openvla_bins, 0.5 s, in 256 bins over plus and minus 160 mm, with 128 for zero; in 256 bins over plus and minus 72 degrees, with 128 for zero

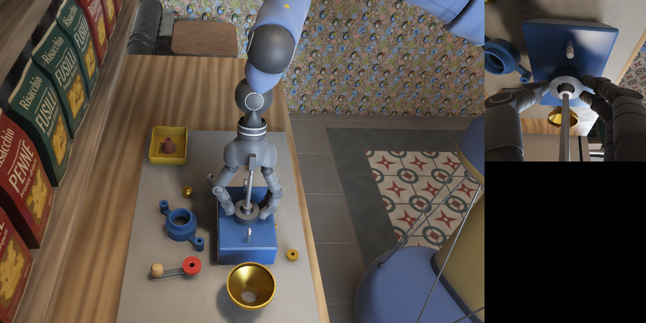R 9 103 919, -5 89 46, 100 1 9, 52, tips 0 -38 176, 15 36 178, -15 36 178. Camera 843, 7 -69 -72

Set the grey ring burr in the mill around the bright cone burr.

132 92 91 128 128 128 134 128 116 128 128 140 128 128 140 128
